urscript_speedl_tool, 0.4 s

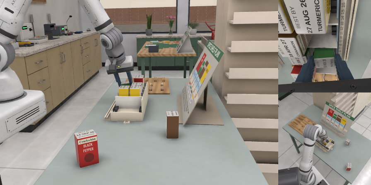R -68 302 1113, 19 91 38, -98 15 11, 39. Base. Camera 418, -1 30 95, 100 2 0

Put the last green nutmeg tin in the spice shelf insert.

speedl(in_tool([0.000, -0.001, -0.001, -0.01, 0.01, 0.00]), a=5)
rq_move(130)
set_base([0.000, 0.000, 0.000])
